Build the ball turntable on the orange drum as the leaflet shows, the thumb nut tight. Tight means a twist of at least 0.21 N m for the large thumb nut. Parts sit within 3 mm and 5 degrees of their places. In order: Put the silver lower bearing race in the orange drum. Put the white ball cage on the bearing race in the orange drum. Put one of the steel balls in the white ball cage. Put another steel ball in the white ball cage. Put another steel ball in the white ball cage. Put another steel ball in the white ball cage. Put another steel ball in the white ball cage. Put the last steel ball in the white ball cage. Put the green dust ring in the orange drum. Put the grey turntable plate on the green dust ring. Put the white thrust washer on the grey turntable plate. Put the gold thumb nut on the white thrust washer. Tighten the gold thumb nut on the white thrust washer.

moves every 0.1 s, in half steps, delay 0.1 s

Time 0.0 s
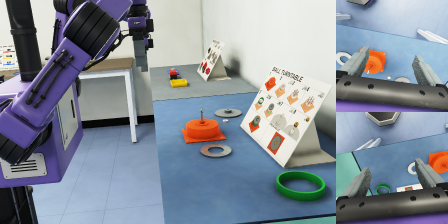C517 R476537498500600500494500600094e460507419 L470560603500600500494500600094e420490537

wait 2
R506500500500500497500
R514502502504502493500
R526504505505502486500
R538504509509502481500
R550502511509504476500
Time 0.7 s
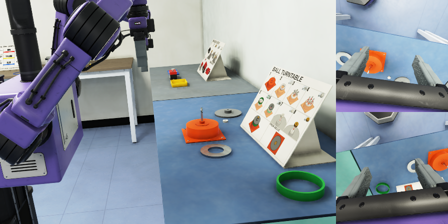C517 R478538498504600501494499600094e461508419 L470560603500600500494500600094e420490537

R560500515513504471500
R567498519516504466500
R576494522520504461500e505506483
R583486526523502456500e504506482
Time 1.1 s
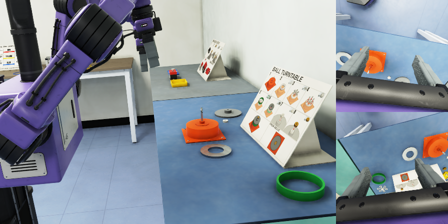C517 R488538501520598508496493600094e462509417 L470560603500600500494500600094e420490537

R587476530528502453500e505506477
R587464536533500448500e508510477
R586454543538496445500e511512474
R580442546542492444500e509516473
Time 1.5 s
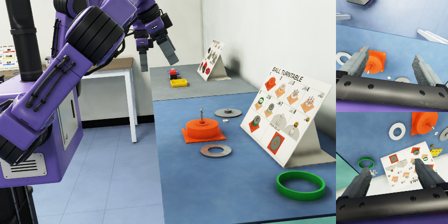C517 R503535506545587522493478597094e463510414 L470560603500600500494500600094e420489537

R569430552545488444500e511516471
R555418552548482444500e509518470
R537410557549476445500e510518469
R516404556549468445500e508518466
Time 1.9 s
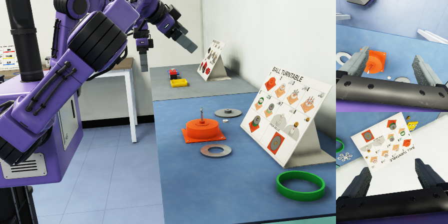C517 R515524515567559545477459588094e465513410 L470560603500600500494500600094e420490537

R492400555551462446500e508518466
R470400549548456449500e503516462
R449404540545450452500e499514460
R431412526538444454500e493508458
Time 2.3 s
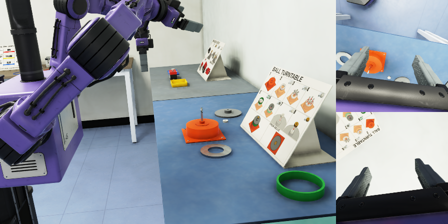C517 R516507524568520571446448566094e466515405 L470560603500600500494500600094e420490537

R417426512530442457500e489504454
R408444498520440461500e482500452
R405466484509438467500e475496451
R406492471496438472500e468492450
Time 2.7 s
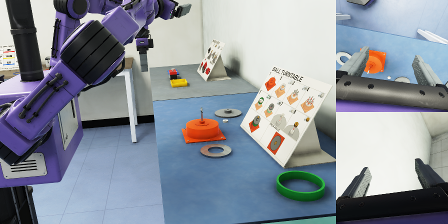C517 R503493527542490590417456533094e464516397 L470560603500600500494500600094e420489537

R408514457484440476500e462490447
R416538443473446482500e459488447
R426562430461450485500e455490449
R437582418452456490500e453492450
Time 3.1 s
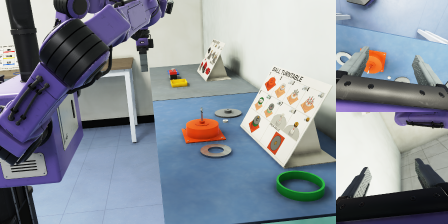C517 R487494521506491599405470503094e458515388 L470560603500600500494500600094e420490537

R449598405442464494500e453496453
R462608392435472496500e453498453
R476616380429480499500e454500456
R488616367426486499500e456502459
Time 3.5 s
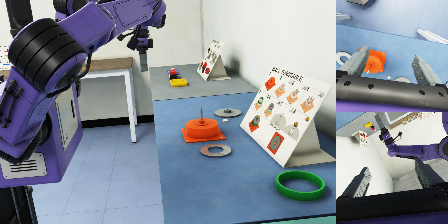C517 R478509506484522596404473490094e450514379 L470560603500600500494500600094e420490537

R499614359425494501500e459504461
R507608350425500501500e462506464
R514600345426506499500e462508467
R518590344428510498500e465510470
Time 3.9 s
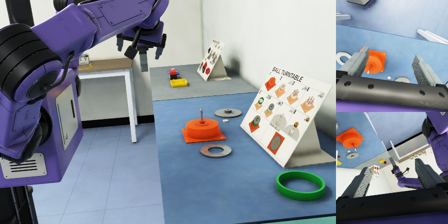C517 R477529482479559578404471497094e443515371 L470560603500600500494500600094e420489537

R523578345431514498500e467510474
R524566349435518496500e471512475
R524554355439520495500e474512478
R522544364443520493500e475512479
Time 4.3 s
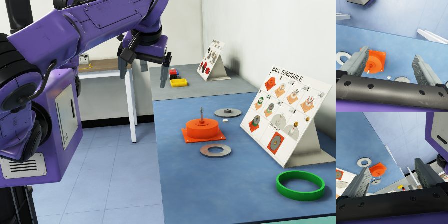C517 R481543455485586550405474516094e437518366 L470560603500600500494500600094e420490537

R521536374449518493500e478512482
R519528383455518493500e481512485
R517520398460516493500e484510488
R516514410464516494500e487508490
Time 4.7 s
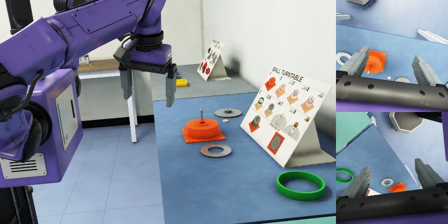C517 R485550433493597523407486533094e433521362 L470560603500600500494500600094e420490537

R512510426470514494500e490506493
R510506440477510495500e491504495
R506502456482508496500e493502496
R505502472
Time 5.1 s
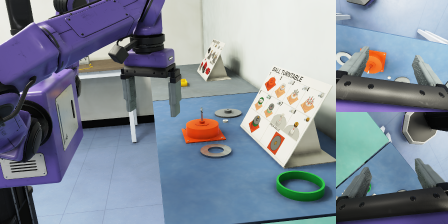C517 R487552419499600506409497542094e431522360 L470560603500600500494500600094e420490537

R504500484493504499500
hold
hold
hold
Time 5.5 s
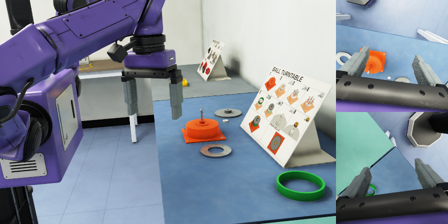C517 R488552415500600500411500545094e430522360 L470560603500600500494500600094e420490537

B500500501
B502500506
B505500516
B509500529
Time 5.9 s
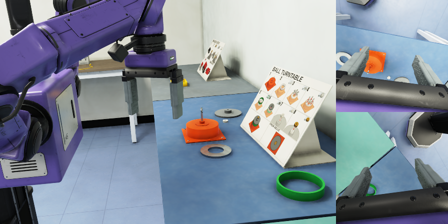C517 R489552416500600500410500544094e431522360 L469559603500600500493500600094e420490537

R503502503 L500502503 B513500541
R503502506500498500500 B516501552
B519501561
B522501569
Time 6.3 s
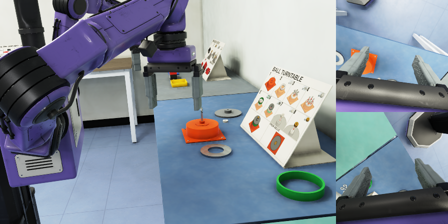C517 R501553429500600500405500532094e448522365 L459560613500600500481500598094e419490540

L499500501 B524502574
R501500501 B525502581
B526502584
L497500503 B527502584
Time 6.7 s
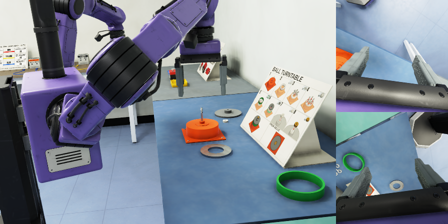C517 R519553456500600500401500511094e479523381 L438560626500600500460500592094e415490546

B528502585
B527502584
B525502581
B523502575
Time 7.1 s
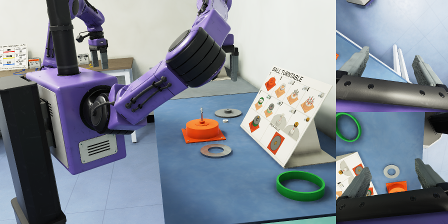C517 R531553489500600500401500488094e510522407 L413560636500600500440500580094e409490553

B522502568
L499500499 B520501559
B516501550
L503500500 B512501540
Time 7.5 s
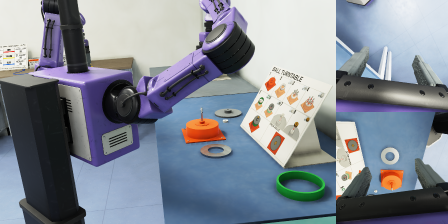C517 R535553517500600500405500470094e530522434 L392560639500600500426500568094e402490557

B509501530
R497498494 L500498497 B506500517
R500498494 L503498497
hold
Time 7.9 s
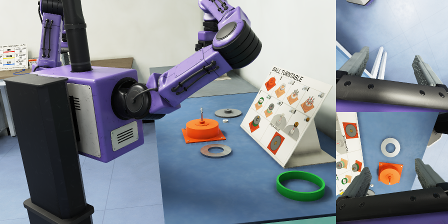C517 R535553528500600500407500463094e538522447 L384560640500600500422500562094e400490558

L503498497
hold
hold
hold
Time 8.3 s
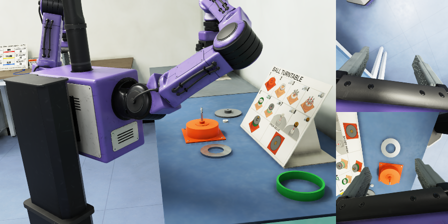C517 R535553527500600500407500463094e538523447 L384559639500600500422500562094e400490558

R503484511e502494513
R511474524500496500500e505488530
R518488553500488500500e511486552
R526520577500480500494e519494567
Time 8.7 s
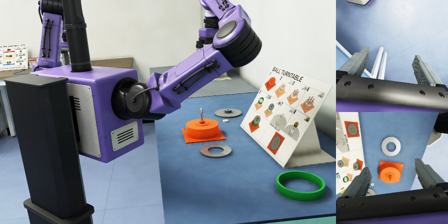C517 R536550529500600500408500462094e538522449 L384559639500600500422500562094e400490558

R525566581500472500500e527516564
R520598569500468500488e534538549
R513622545501466499500e536554529
R508630529503466500487e534560516
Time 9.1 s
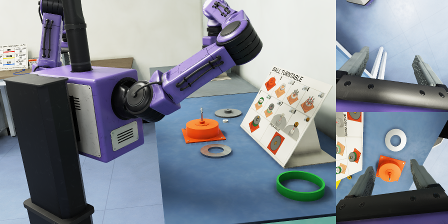C517 R540561543499600499415499447076e542523460 L384560640500600500422500562094e400490558

R503634517503466500500e530562506
R499636513503466500488e527562504
R497636509501466499500e523558502
R497636506501464499495e521560504
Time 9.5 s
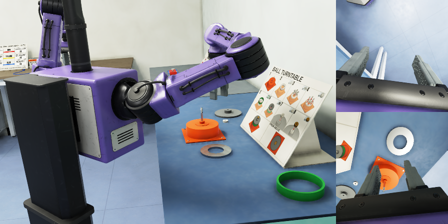C517 R540584546500600500428499431051e547533463 L384559639500600500422500562094e400490558

R499636501501464499500
R497636500501466499500
R499634499500468500500
R499626499500472500500
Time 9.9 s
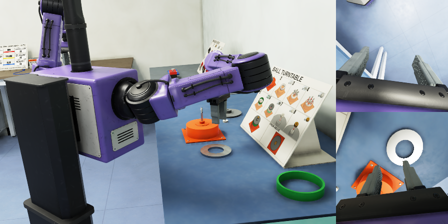C517 R540607546500600499443500418046e551543464 L384560639500600500422500562094e400490558

R499602499501480501500
R499576499e506532503
R499542499
hold
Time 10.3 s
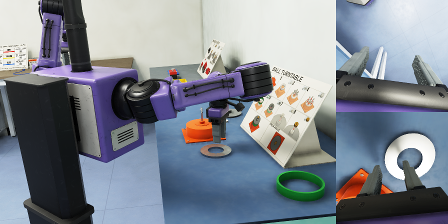C517 R540624546499600499453499412046e552549466 L384560639500600500422500562094e400490558

R500504500501500499500
hold
hold
R500510500
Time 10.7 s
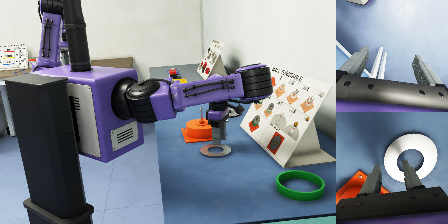C517 R540626546500600500453500412046e552550466 L384560639500600500422500562094e400490558

R500520500
R499528501
R499526501
R499518501
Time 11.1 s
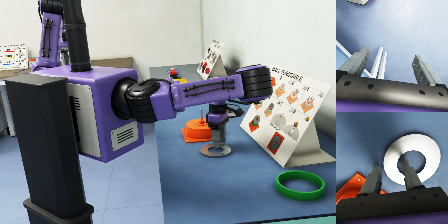C517 R540629546500600500453500412046e553551467 L384560639500600500422500562094e400490558

R500508500
hold
hold
R500500500500500500460
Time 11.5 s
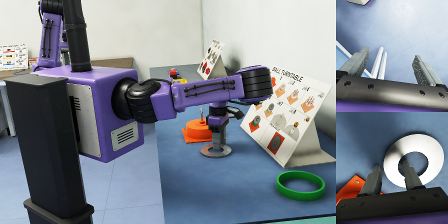C517 R540631547500600500453500412046e553552467 L384560639500600500422500562094e400490558

R500500500500500500460
R500500500500500500469
hold
R500492500
R500480500
R500468500
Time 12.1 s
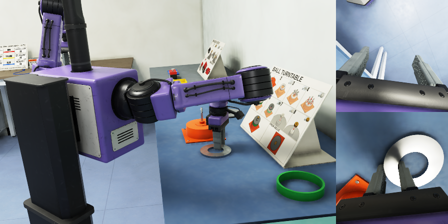C517 R540631547500600500453500412030e553552467 L384560639500600500422500562094e400490558

R499462499
R499468499
R499480499
hold
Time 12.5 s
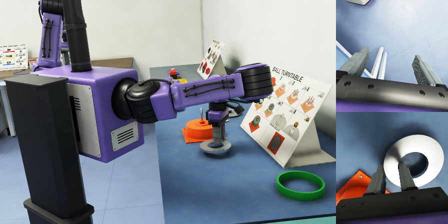C517 R540625546500600500453500412030e552550466 L384560639500600500422500562094e400490558

hold
hold
R500480503
R499458507e499492501
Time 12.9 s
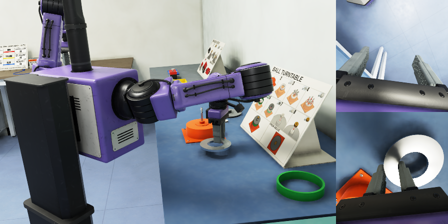C517 R540624546500600500453500412030e552549466 L384560639500600500422500562094e400490558

R496426521
R493406537
R489396558
R486398575
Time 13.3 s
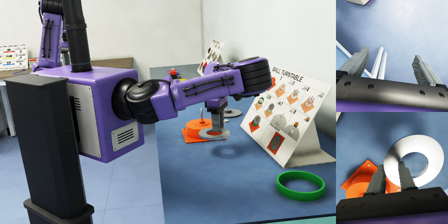C517 R539612551500600500453500412030e552546467 L384559639500600500422500562094e400490558

R483408591e484452587
R483416602
R482432609
R483450616
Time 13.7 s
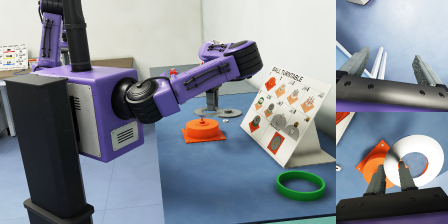C517 R537596566500600499453499412030e549537481 L384560639500600500422500562094e400489558

R482476621
R481504619e458512614
R486542594
R492574561
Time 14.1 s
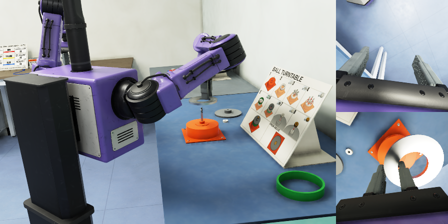C517 R533592587500600499453499412030e542534501 L384560639500600500422500562094e400489558

R499594527
R502596507
R501582499e510540501
R500564497
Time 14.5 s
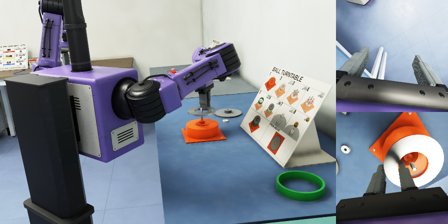C517 R532607593500600500453500412030e539540510 L384560639500600500422500562094e400489558

R501538499
hold
hold
hold
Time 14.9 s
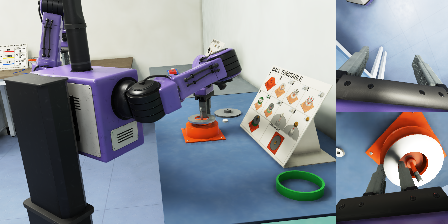C517 R532614593500600500453500412030e540545510 L384560640500600500422500562094e400490558

hold
R499508499
R500516500
R500524500
R500522500
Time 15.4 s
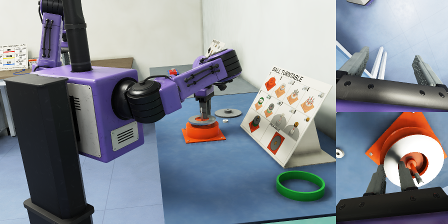C517 R532615592500600500453500412030e541545510 L384560639500600500422500562094e400490558

R500516500
R499508499500500500514
R499502499500500500507
hold
